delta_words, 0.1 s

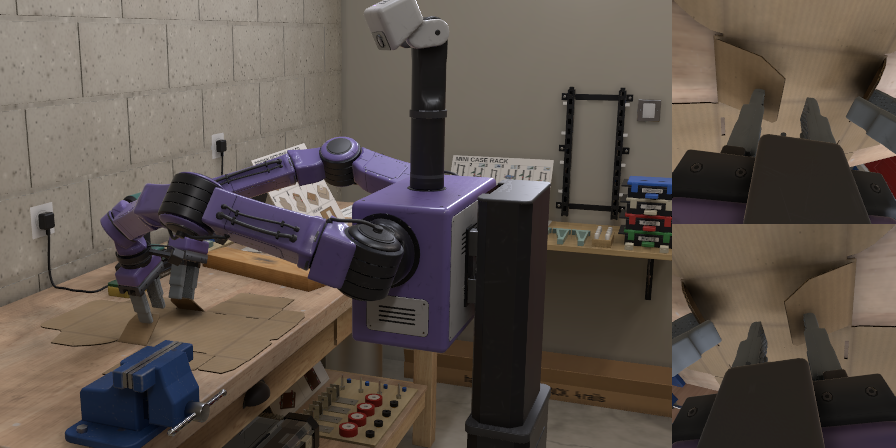R -338 549 1783, -13 94 -32, 35 35 87, 40. L -382 550 1676, 13 94 33, 35 -35 87, 40. Base. Camera 1487, 0 22 98, 100 0 0

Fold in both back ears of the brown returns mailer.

R left 2 down 27 near 9 tipaway 2 cw 1 tipleft 3 close 1 L right 6 down 27 away 9 tipaway 1 ccw 1 tipleft 3 B500500500
